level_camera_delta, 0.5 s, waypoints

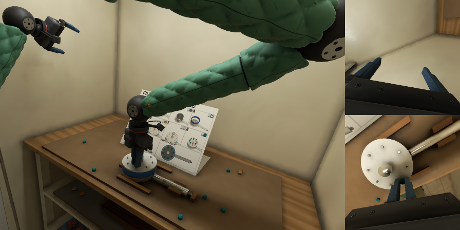R -84 399 598, 0 100 0, 69 0 -72, 14. L -465 13 898, 28 22 93, -58 82 -2, 110. Base. Camera 486, 4 32 95, 99 -12 0

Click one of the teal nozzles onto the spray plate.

R499508501500500500486 L500500500500500500500 B500500500
